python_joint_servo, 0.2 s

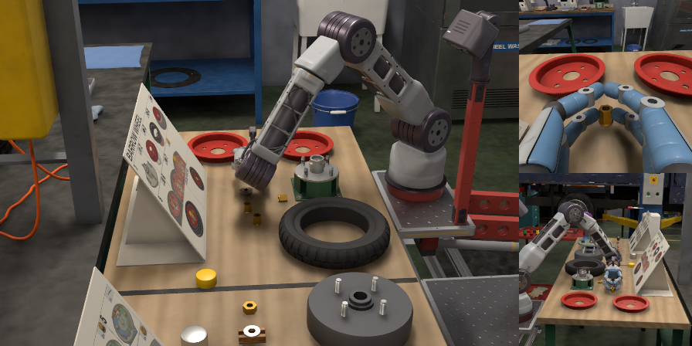R joints -33 39 102 -53 95 -122, 794 68 50, 0 -95 -31, -100 0 0, 0, tips 18 -8 146, 18 5 146, -18 14 146, -18 -16 147. Torso joints 271. Base. Camera 869 1739 866, -5 -89 -46, -100 6 -1
arm.servo_j([-0.572, 0.681, 1.779, -0.931, 1.651, -2.130])
arm.gripper.move(0.000)
arm.move_thumb(0.018, -0.008, 0.146)
arm.move_index(0.018, 0.005, 0.146)
arm.move_middle(-0.018, 0.014, 0.146)
arm.move_ring(-0.018, -0.016, 0.147)
torso.move(0.271)
base.move(0.000, 0.000, 0.000)

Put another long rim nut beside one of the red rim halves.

arm.servo_j([-0.571, 0.703, 1.786, -0.931, 1.633, -2.111])
arm.move_thumb(0.018, -0.005, 0.145)
arm.move_index(0.018, 0.002, 0.144)
arm.move_middle(-0.018, 0.009, 0.145)
arm.move_ring(-0.018, -0.010, 0.145)
